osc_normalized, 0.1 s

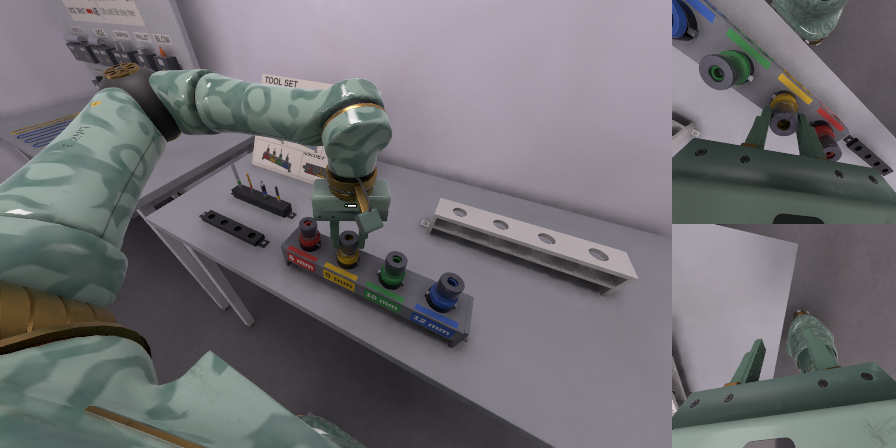R 314 -402 1053, 0 0 -100, -92 -40 0, 55. L 406 144 997, 1 -1 -100, -45 89 -2, 35. Base. Head 28 46. Camera 163 38 1311, 61 33 -72, 48 -88 0

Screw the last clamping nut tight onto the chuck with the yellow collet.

[0.000, 0.000, 0.000, 0.000, 0.000, 0.000, 0.00, 0.000, -0.002, -0.011, 0.000, 0.000, 0.000, 0.55, 0.000, 0.000, 0.000, 0.000, 0.000]
